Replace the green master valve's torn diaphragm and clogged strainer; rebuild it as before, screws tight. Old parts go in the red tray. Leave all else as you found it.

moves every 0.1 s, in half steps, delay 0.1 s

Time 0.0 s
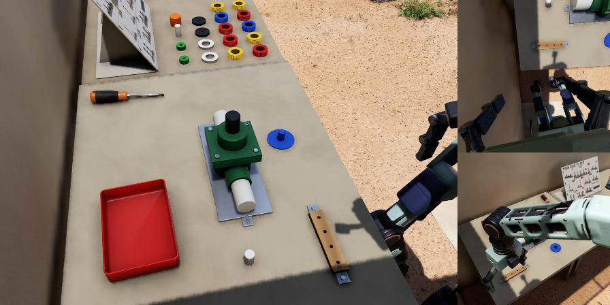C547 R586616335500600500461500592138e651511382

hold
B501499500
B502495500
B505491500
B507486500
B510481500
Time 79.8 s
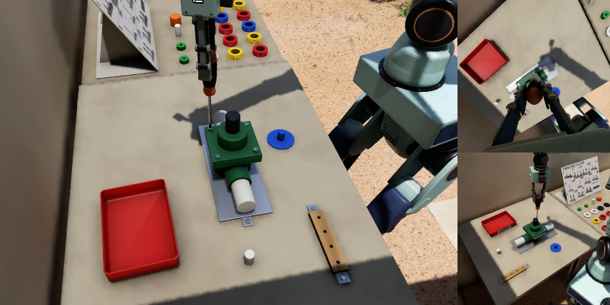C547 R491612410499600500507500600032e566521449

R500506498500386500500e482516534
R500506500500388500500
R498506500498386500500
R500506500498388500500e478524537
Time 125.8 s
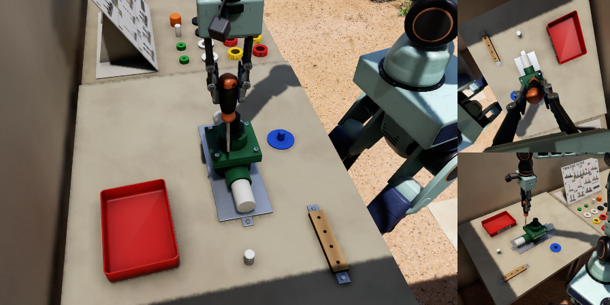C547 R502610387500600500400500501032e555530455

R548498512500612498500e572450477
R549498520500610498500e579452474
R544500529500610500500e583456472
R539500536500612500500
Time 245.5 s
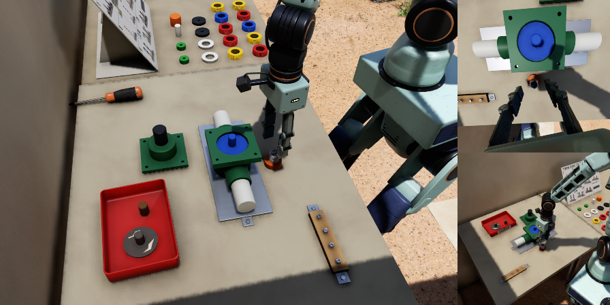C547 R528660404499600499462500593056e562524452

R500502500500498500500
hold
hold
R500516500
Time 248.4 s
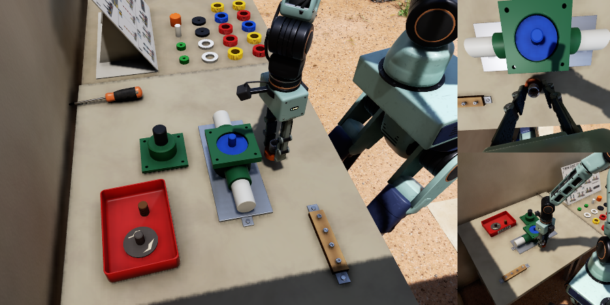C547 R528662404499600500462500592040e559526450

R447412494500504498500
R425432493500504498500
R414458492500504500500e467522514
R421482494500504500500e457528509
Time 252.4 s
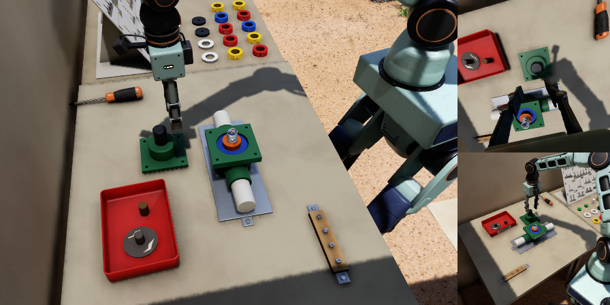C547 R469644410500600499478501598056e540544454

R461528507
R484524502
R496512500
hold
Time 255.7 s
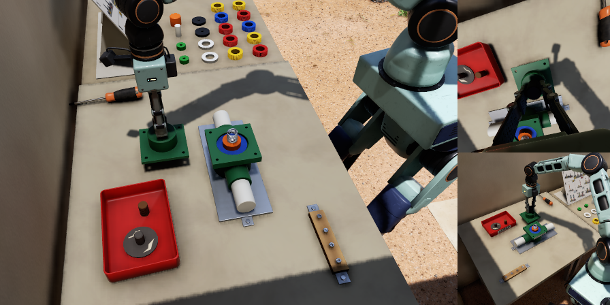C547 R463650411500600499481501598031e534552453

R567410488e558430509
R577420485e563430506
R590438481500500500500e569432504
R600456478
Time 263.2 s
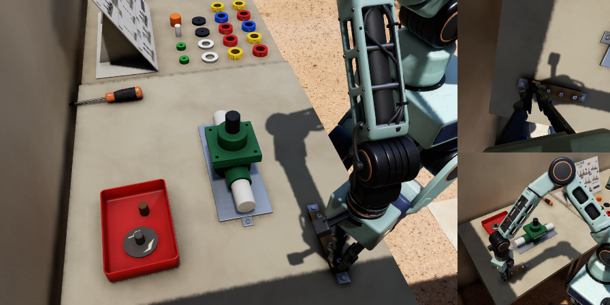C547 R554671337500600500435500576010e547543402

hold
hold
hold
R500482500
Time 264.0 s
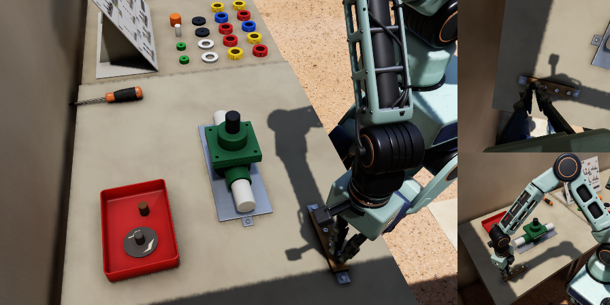C547 R553664339500600500435499576009e549540405

R457468576e499470579
R449472591e506468586
R447474591e512470585
R447474591e516472583
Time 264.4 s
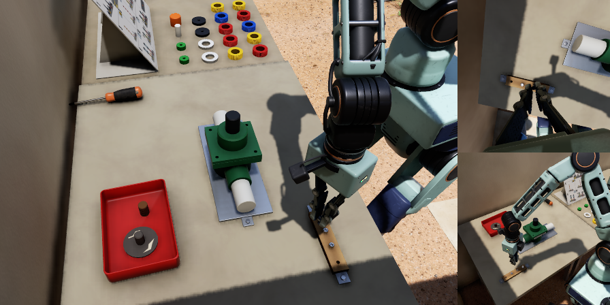C547 R544657355500600500435500576009e550533421

R447472593e522474580
R447474593500498500500e526478577
R447474593e527482573
R447474593e529484569
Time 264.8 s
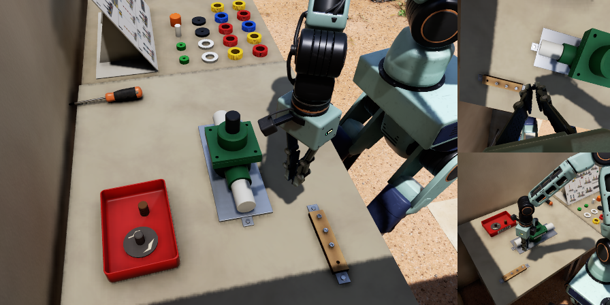C547 R533652376500600499435500576009e555527438

R449476593e528488563
R447478593e527494559
R445482593e523498556
R447488593e519502554
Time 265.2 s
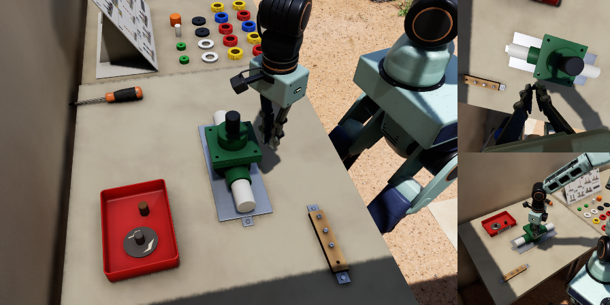C547 R522646396500600500435500576009e562525453

R448496589500500500500
R462506567
R477516541
R488512518
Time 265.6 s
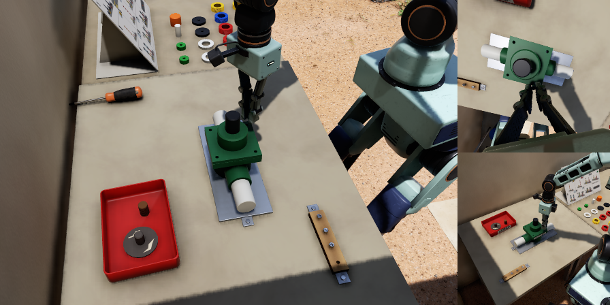C547 R514646412501600499435501576009e564526464

hold
R500500500
hold
hold
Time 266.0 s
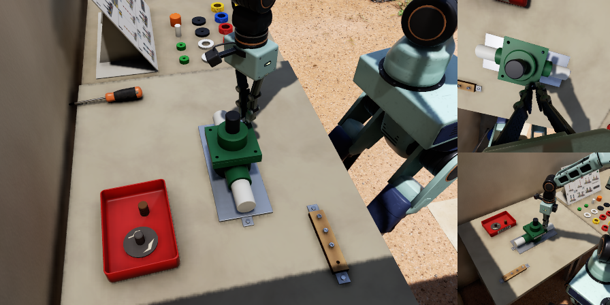C547 R512647415500600500434500576009e564527465

R500506500
R502512498
R502514498
R500512500
hold
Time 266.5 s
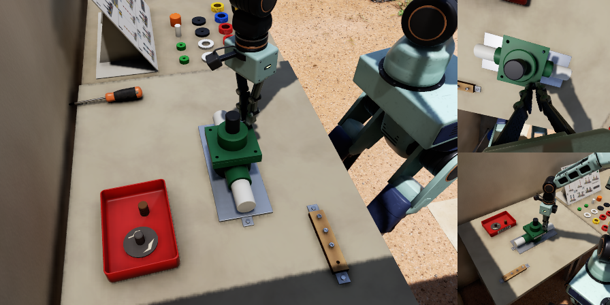C547 R512649414500600500435500576009e562528464

hold
hold
R500506500
R500512500
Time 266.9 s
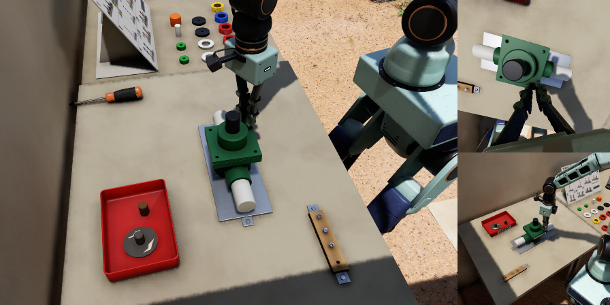C547 R512650414500600500434500576009e562528464

R500510500
R500504500
hold
hold
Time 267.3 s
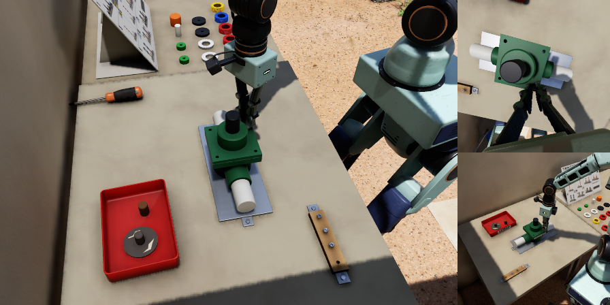C547 R512652415500600500435500576009e561529464

R502500498500500500511
hold
hold
hold
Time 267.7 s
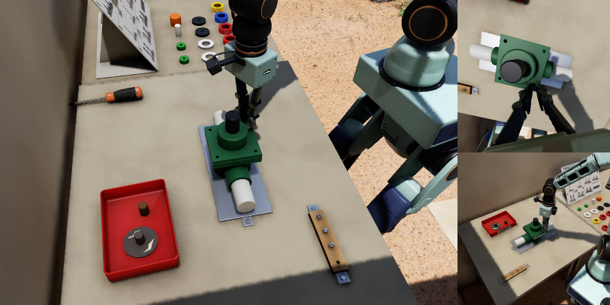C547 R512652415500600500435500576017e561528464

R500498500
R498492502
R500482500
R505472491
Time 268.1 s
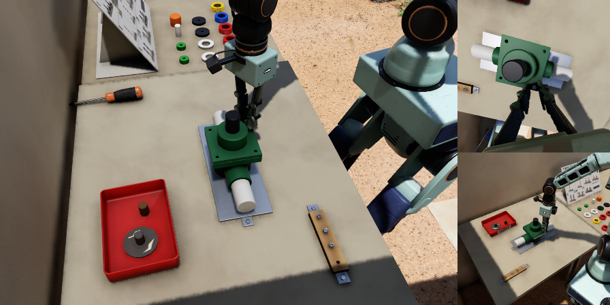C547 R512651414500600500435500576020e561528464

R512470480
R528486452e503490477
R545506426e489494461
R554516411502500500500e482496448
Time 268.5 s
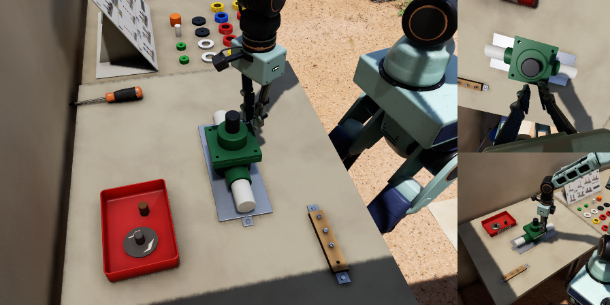C547 R517647407500600500435500576020e564525461

R557516406e479500442
R557520406e477504440
R557526408e472510437
R555532409e467516431
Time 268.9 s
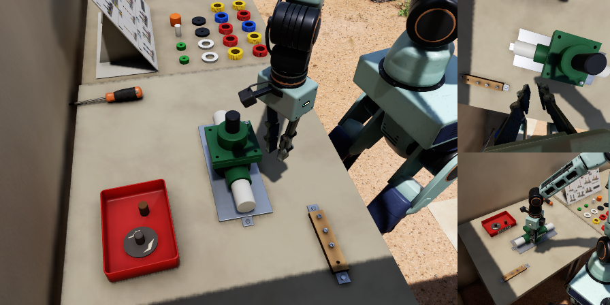C547 R528651387500600501435499576020e559525449

R556536411e467520425
R555538409500502500500e468524421
R555538409
R556538411
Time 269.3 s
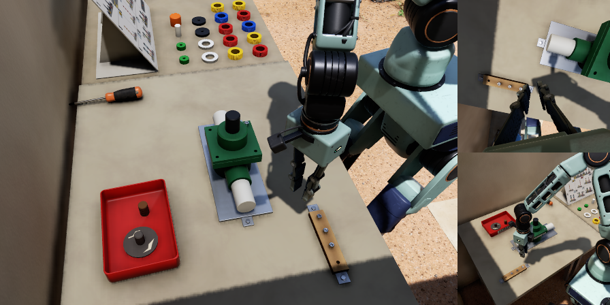C547 R539658369500600501435499576020e552530432

R554536413
R547532426
R537528441e489530445
R520528467e486528465
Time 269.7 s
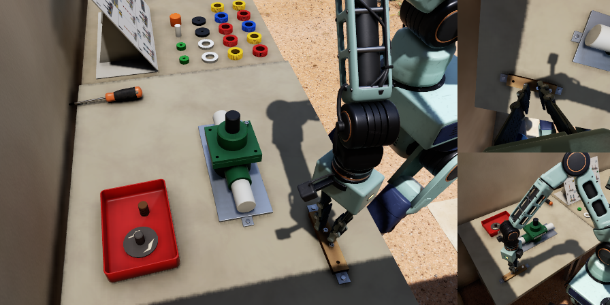C547 R550666351500600502436499576020e549536414

R508530487500500498500e489522477
R502520498
hold
R500500500
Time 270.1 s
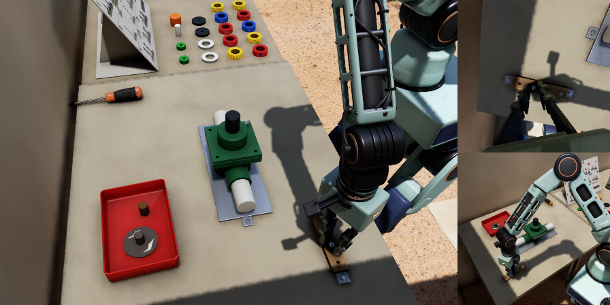C547 R552671346501600502436499576020e546541408

R500500500498500500479
hold
hold
hold
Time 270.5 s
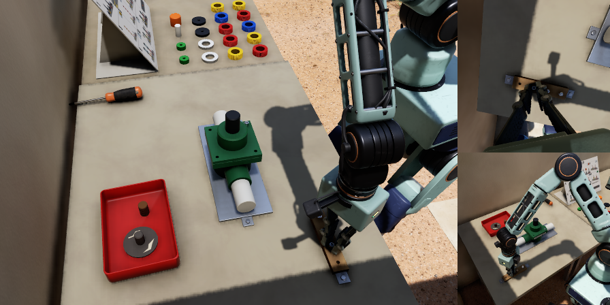C547 R552671346501600501436500577013e547541408

hold
hold
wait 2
R500484500
R498466502
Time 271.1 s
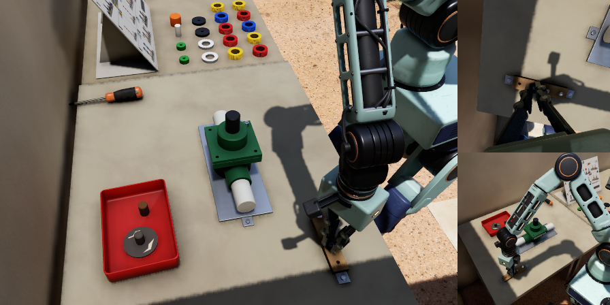C547 R552671346501600501436500576009e547541408

R493456507
R482458514
R455464532
R431468549e491488561
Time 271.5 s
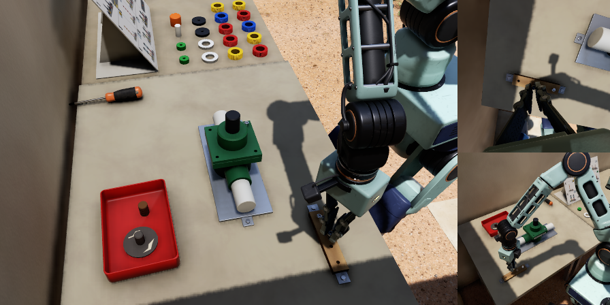C547 R550663348500600501436500576009e549536413

R418472558e488492570
R417474560e492494565
R417474560e495496561
R414472559500498502500e497498559
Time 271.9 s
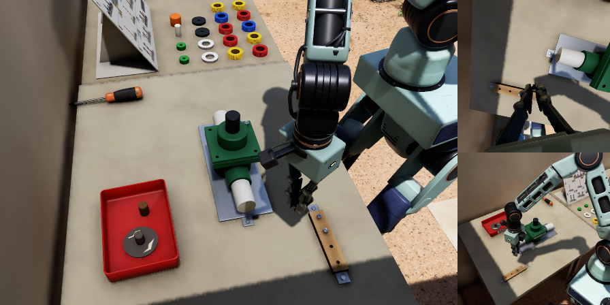C547 R532656361501600501436500576009e548534428

R415474561
R417474560500500500500
R419474560
R416476559
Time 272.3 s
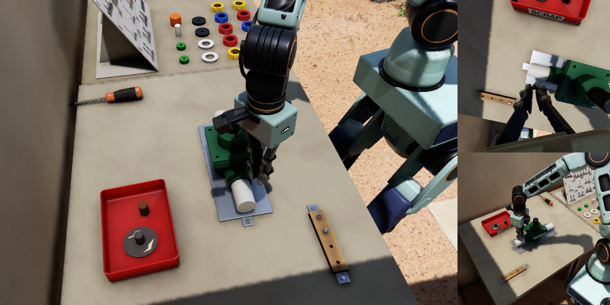C547 R516651373501600500435500576009e547534440

R418478558e491514541
R422484556
R443498543
R465512526500500502500
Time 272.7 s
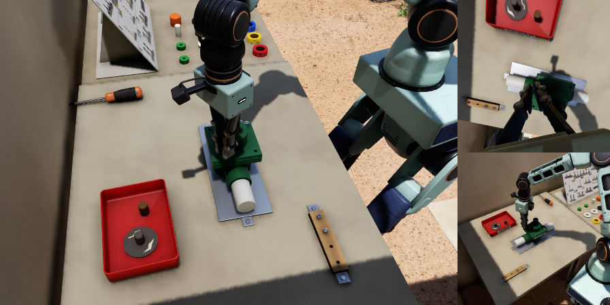C547 R497646387501600500435501576009e545537449

R483510510
hold
hold
R502502500
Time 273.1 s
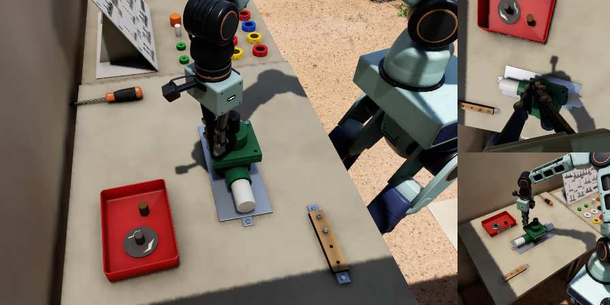C547 R494647390500600500435500576009e544538450

hold
R502504500500498498500
R504506500
hold
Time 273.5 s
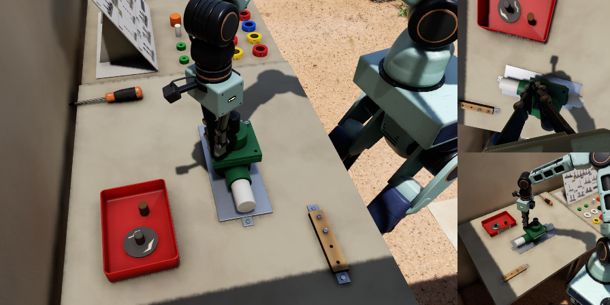C547 R495648390501600500434500576009e544539450

R502504500
R500508500
R500514500
R500510500
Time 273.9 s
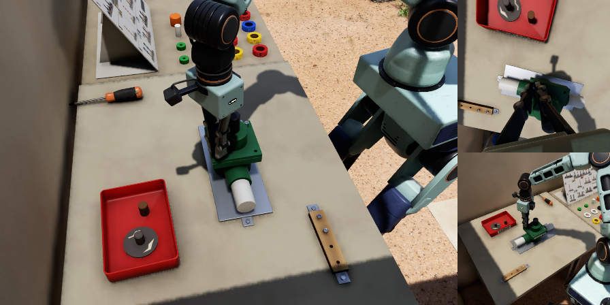C547 R495649390501600500434500575009e543539450

hold
hold
R498506500
R498512498
R500510498
